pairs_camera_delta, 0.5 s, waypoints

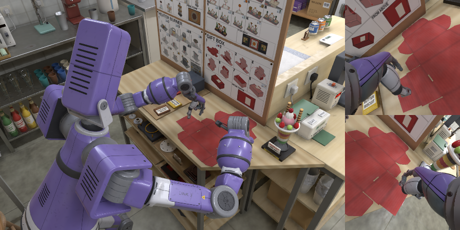R 276 169 1155, -12 86 50, 69 -29 66, 0, tips 33 78 95, 29 110 121, 5 40 64, -10 38 59. L 114 -2 1366, -15 83 53, -80 21 -56, 40, tips 15 -9 125, 15 -84 126, 6 -44 74, -10 -40 66. Base. Camera 1800, -6 -75 -66

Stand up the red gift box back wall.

R: position x=-3 y=+17 z=+15 rotation rx=+0.5 ry=-0.1 rz=+0.0 grip=+1 middle middle_x=+0 middle_y=-1 middle_z=+1 ring ring_x=+0 ring_y=+0 ring_z=+0 | L: position x=+1 y=+18 z=+10 grip=+1 thumb thumb_x=+0 thumb_y=+0 thumb_z=+0 index index_x=+0 index_y=+0 index_z=+0 middle middle_x=+0 middle_y=+0 middle_z=-1 ring ring_x=+0 ring_y=+0 ring_z=+0 | base forward=+0 left=+0 turn_left=+0.0
